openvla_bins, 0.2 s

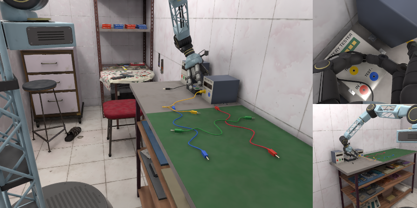R 274 -124 1226, 45 89 -4, -63 28 -73, 5, tips 0 -16 157, 30 103 173, 0 12 159, -30 104 172. Camera 1242, 2 -93 -37

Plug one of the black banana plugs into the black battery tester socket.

126 130 130 127 127 129 0 128 130 127 128 127 128 128 125 126 128 128 128
